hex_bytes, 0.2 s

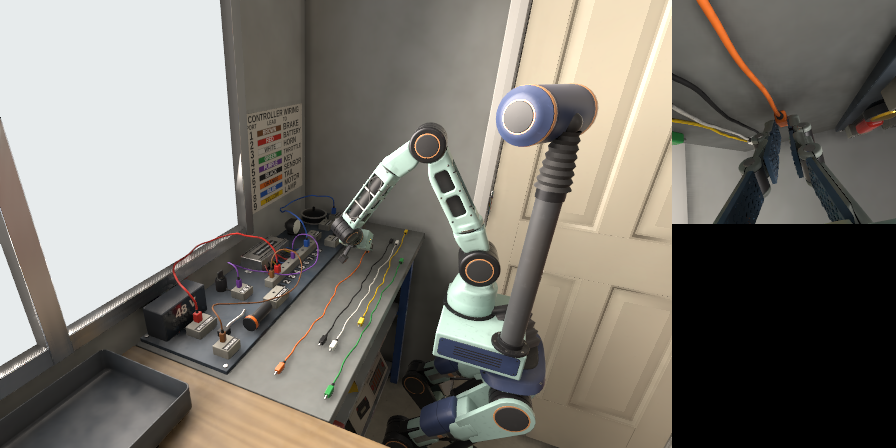R 133 640 1255, 32 58 75, -91 -1 40, 12. Base. Camera 678, 1 40 91, 100 -3 0

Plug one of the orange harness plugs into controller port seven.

6FC8346BF8B78EE8FCFFF800800800
